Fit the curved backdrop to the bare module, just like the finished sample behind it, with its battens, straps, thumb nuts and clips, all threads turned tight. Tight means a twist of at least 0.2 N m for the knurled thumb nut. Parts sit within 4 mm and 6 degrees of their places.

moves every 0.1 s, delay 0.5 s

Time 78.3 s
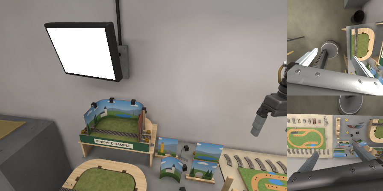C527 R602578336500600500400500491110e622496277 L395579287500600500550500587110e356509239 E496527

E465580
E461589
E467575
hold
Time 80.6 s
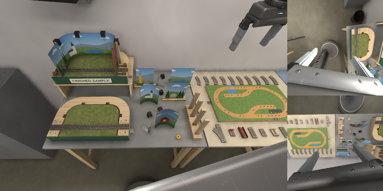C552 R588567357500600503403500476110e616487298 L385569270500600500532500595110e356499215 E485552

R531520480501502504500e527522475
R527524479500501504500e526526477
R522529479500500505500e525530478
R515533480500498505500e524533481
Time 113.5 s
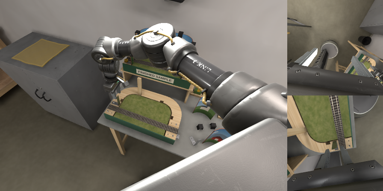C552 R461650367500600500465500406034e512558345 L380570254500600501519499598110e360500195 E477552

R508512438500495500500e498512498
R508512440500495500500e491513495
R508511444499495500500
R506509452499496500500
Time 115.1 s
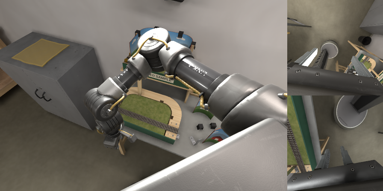C552 R470658304500600500482500402034e509562342 L381569254500600501519499598110e360500195 E477552

L498501501 B517501534
B522501544
R498501500 B526501552
B529502558
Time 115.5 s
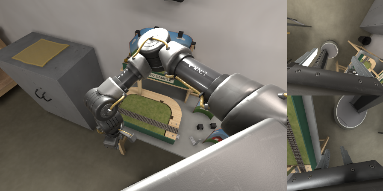C552 R470658304500600500482500402034e508562342 L380569254500600501519499598110e360500195 E477552

R500500499500499500500 L500500499 B533502566
B535502570
R499500500 L499500499 B537503574
B539503580
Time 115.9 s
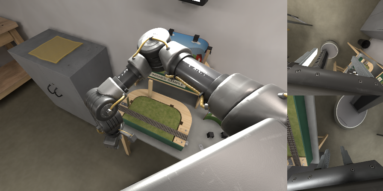C552 R470658304500600500482500402034e508562342 L380569253500600501519499598110e359500195 E477552

B540503579
B540503580
B540503581
B539503578
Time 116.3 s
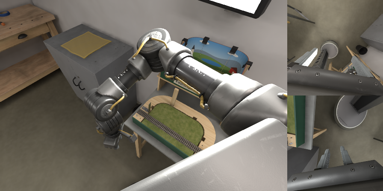C552 R470658304500600500483500401034e508562342 L380569253500600501519499598110e360500194 E477552

B537503575
B535503570
B532503564
B529502556
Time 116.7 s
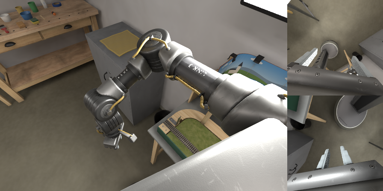C552 R470658304500600500483500401034e508562342 L380569253500600501519499598110e360500194 E477552

B525502547
R502499500 L502499500 B521501541
B517501534
B512501524
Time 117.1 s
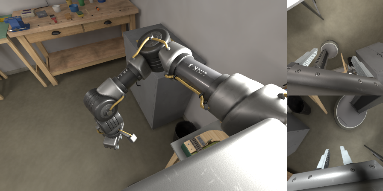C552 R470658304500600500483500401034e509562342 L380569253500600501519499598110e360500194 E477552

B506501514
L502499500
B500501498
B500501492
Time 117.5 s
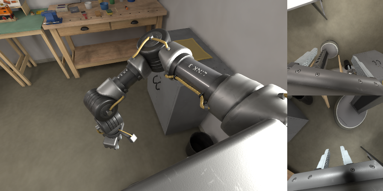C552 R470658304500600500483500401034e509562342 L380569253500600501519499598110e360500194 E477552

L501500500 B500501485
B500501479
R501501501 B500501473
R501500501500501500500 L500500501 B500501466
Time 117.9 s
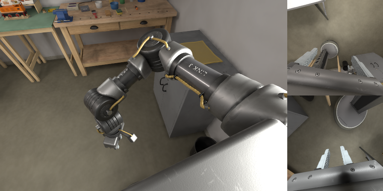C552 R470658304500600500483500401034e509562342 L381569253500600501519499598110e361500194 E477552

R502500500 B500501461
L502499501 B500501456
B500501451
B500501446
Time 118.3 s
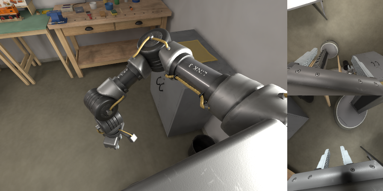C552 R470658304500600500483500401034e509562342 L381569254500600501519499598110e360500195 E477552

B500501442
B501501437
B501501433
B501501430
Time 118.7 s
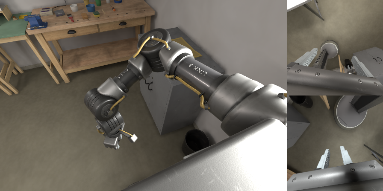C552 R470658304500600500482500402034e509562342 L380569254500600501519499598110e360500195 E477552

L501500501 B500501425
B500501423
B501501422
R501499500 B501501420
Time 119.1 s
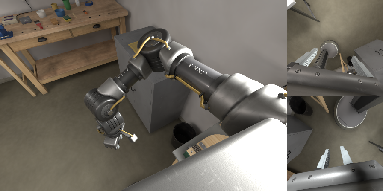C552 R470658304500600500482500402034e509562343 L381569254500600501519499598110e360499195 E477552

B501501416
B501501415
R501500500 B501501414
B501501412
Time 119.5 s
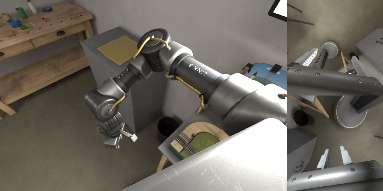C552 R470658304500600500482500402034e509562342 L381569254500600500519499598110e360499195 E477552

B501501413
B501501414
B501502413
B501502415
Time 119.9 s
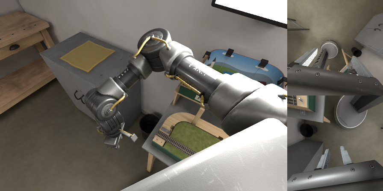C552 R470658304500600500482500402034e509562342 L381569254500600501519499598110e360499195 E477552

B501502416
B502502420
B502502421
B502502422
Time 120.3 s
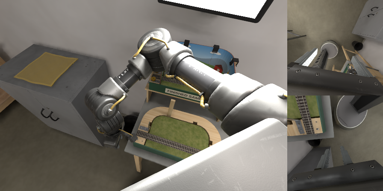C552 R470658304500600500482500402034e509562342 L381569254500600500519499598110e360499195 E477552

B501502426
B502502430
B502502434
B502502437
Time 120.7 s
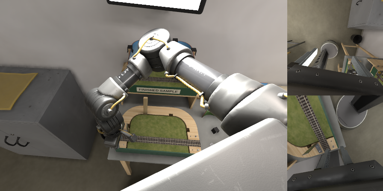C552 R470658304500600500482500402034e509562342 L381569254500600500519500598110e360499195 E477552

B502503441
L500500499 B502503445
B501503451
B501503456
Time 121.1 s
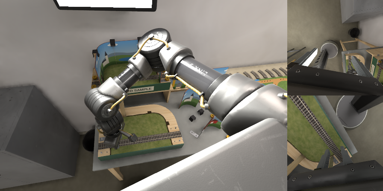C552 R470658304500600500482500402034e509562342 L381569254500600500519500598110e360499195 E477552

R500500499 B501503461
B501503467
L500500499 B501503473
B501503478
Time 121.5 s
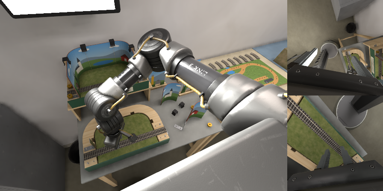C552 R470658304500600500482500402034e509562342 L381569254500600500519499598110e360499195 E477552

L499500499 B501503483
R499499499 B501503489
hold
L500500499
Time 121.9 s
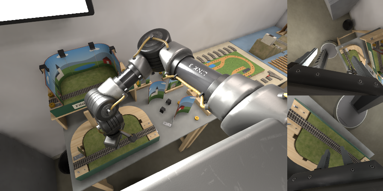C552 R470658304500600500482500402034e509562342 L381569254500600500519499598110e360499195 E477552

R500500500
hold
hold
hold
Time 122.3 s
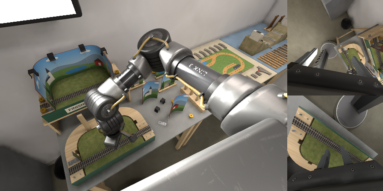C552 R470658304500600500482500402034e509562342 L380569254500600500519499598110e360500195 E477552

R506497504500499500500 B500500500
R513494508500498501500
R523492515500497501500
R533491522500495500494
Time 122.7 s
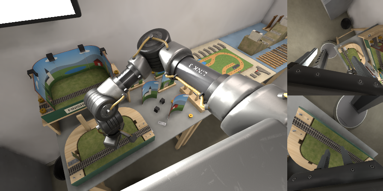C552 R470658304500600500482500402034e509562342 L380569254500600501519499598110e360500195 E477552

R543490529500492500500
R549490533500491500500e555484520
R553489535500491500500e561481517
R553489535500491499500
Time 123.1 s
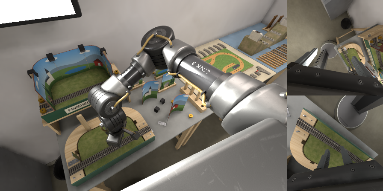C552 R474657307499600500484500401034e512561344 L381569254500600501519499598110e360500195 E477552

R553489535500490499500
R553489535500490500500
R553488535500490500500
R553489535500491500500e566486492
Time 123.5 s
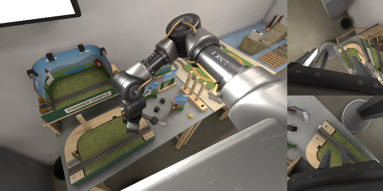C552 R491652319499600500495500400028e530556352 L380569254500600501519499598110e360500195 E477552

R552490535500491500500e560487487
R553490536501490499500e559489484
R552491535501490499500e552492482
R552491536500490500500e548491480
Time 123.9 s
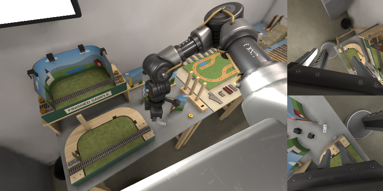C552 R513648335499600500509500400028e559550357 L380570254500600501519499598110e360500195 E477552

R553493536500490500500
R553492535500490500500
R553492535501491499500
R551492535501491499500
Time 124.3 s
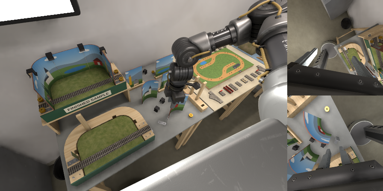C552 R535643350499600500523500403028e586544352 L380568254500600501519499598110e360500195 E477552

R548492533501491499500
R543493530500491500500
R535497524500493500500
R529500519501495499500
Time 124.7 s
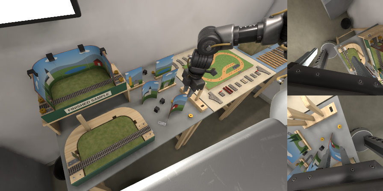C552 R557640366499600500537500407028e605542344 L380569254500600501519499598110e360500195 E477552

R520504513501496499500
R513505509
R506504504
hold
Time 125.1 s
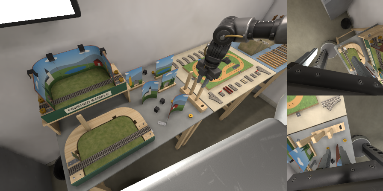C552 R576637379499600500548500412028e613542338 L380569254500600501519499598110e360500195 E477552

hold
hold
R499506502500499500500
R499513503
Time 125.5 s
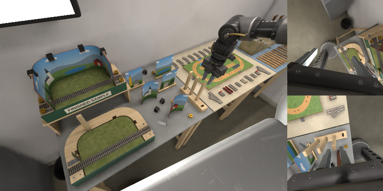C552 R584639384499600500552500414028e614543338 L380569254500600501519499598110e360500195 E477552

R499520502
R500523501
R500521500e499517502
R500516500
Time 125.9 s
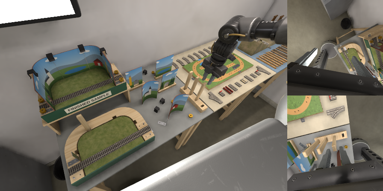C552 R584639384500600500552501414028e614543338 L380569254500600501519499598110e360500195 E477552

R500509499
hold
hold
R500500500500500500472
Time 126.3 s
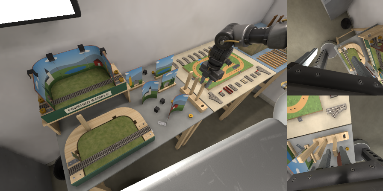C552 R584648385500600500553500415028e612547339 L380569254500600501519499598110e360500195 E477552

R500500500
hold
hold
R500499500
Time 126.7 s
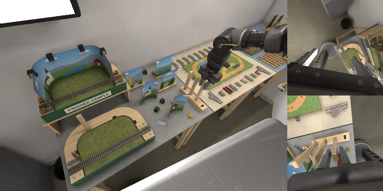C552 R584651385499600500552500415028e612551340 L380569254500600501519499598110e360500195 E477552

R500494500
R500486500
R500476500
R500469499
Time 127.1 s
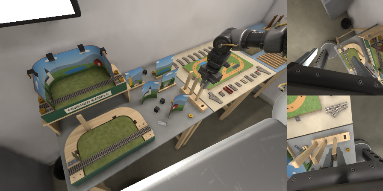C552 R584651385499600500552500415012e612551340 L380569254500600501519499598110e360500195 E477552

R500464499
R500465499
R500473500
R500482500
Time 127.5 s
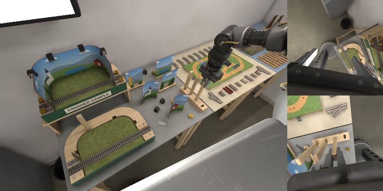C552 R584647385500600500552500415012e612549339 L380569254500600501519499598110e360500195 E477552

R500491500
hold
hold
hold
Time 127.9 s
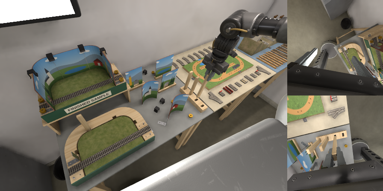C552 R584633385499600501552501415012e615544337 L380569254500600501519499598110e360500195 E477552

R496499494
R491498486
R485496476
R478495468e508496493
R470495459e505494495
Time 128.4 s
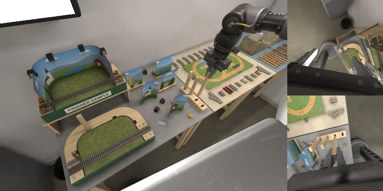C552 R584629385500600500552500415012e616542337 L380569254500600501519499598110e360500195 E477552

R463494454e501493499
R458493453e491489506
R455493454e483487512
R453494457e475489518
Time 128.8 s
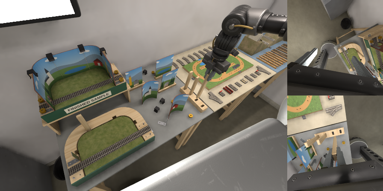C552 R579628378500600501552501415012e618542335 L380569254500600501519499598110e360500195 E477552

R449494460e464489524
R447494465e453486527
R444494469
R441496474
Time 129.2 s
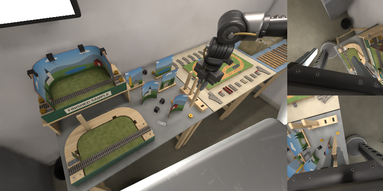C552 R564626359500600501552501415012e617539335 L380569254500600501519499598110e360500195 E477552

R438499478
R438502485
R437503490e429498513
R437504496e432499507
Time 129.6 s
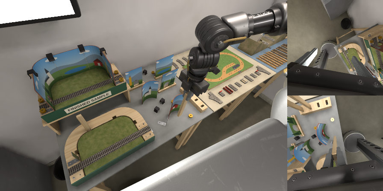C552 R544623343500600501552501415012e603533344 L380569254500600501519499598110e360499195 E477552

R437505501e435502502
R437506507e440506498
R437506511e444506495
R439507516
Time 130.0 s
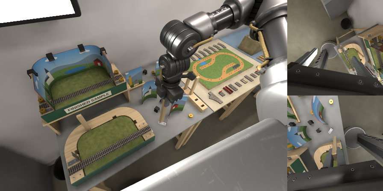C552 R518623334500600500552500415012e574530353 L380569254500600501519499598110e360499195 E477552

R441508519
R447508520
R454507520
R463507518
